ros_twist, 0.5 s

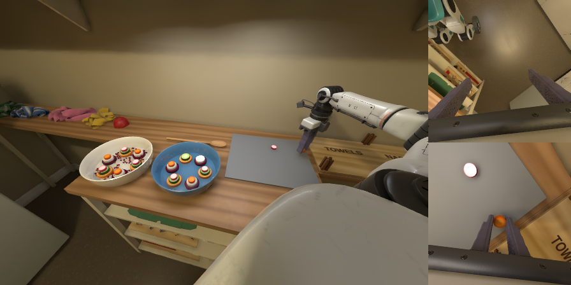R 225 -723 896, 0 0 -100, -24 -97 0, 27. L 304 447 1235, 0 0 -100, 0 100 0, 128. Base. Head -43 38. Camera 133 -59 1337, 58 -54 -61, -68 -73 0

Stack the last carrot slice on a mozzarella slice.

right_twist: {linear: {x: 0.115, y: 0.153, z: 0.085}, angular: {x: 0.00, y: 0.00, z: 0.00}}
right_gripper: {position: 0.026}
left_twist: {linear: {x: 0.000, y: 0.000, z: 0.000}, angular: {x: 0.00, y: 0.00, z: 0.00}}
left_gripper: {position: 0.128}
cmd_vel: {linear: {x: 0.000, y: 0.000}, angular: {z: 0.000}}
head: {pan: 0.00, tilt: 0.00}
